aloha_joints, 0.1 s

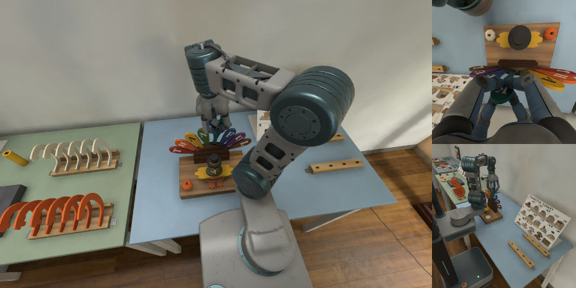R joints -2 -41 -16 121 38 79 -38, 430 92 261, 1 -16 -99, 71 70 -11, 10, tips 0 -13 158, 14 0 157, 0 16 157, -17 0 157. Torso joints 580. Base. Head -7 54. Camera 13 154 742, 58 -8 -81, -13 -99 0
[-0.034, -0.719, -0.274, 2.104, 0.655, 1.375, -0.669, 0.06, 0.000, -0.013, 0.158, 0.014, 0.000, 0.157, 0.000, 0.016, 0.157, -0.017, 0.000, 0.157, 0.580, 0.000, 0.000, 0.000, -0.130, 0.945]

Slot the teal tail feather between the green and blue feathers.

[-0.043, -0.703, -0.283, 2.132, 0.609, 1.356, -0.615, 0.00, -0.001, -0.002, 0.153, 0.004, 0.000, 0.152, -0.003, 0.000, 0.148, -0.002, 0.000, 0.149, 0.580, 0.000, 0.000, 0.000, -0.130, 0.945]
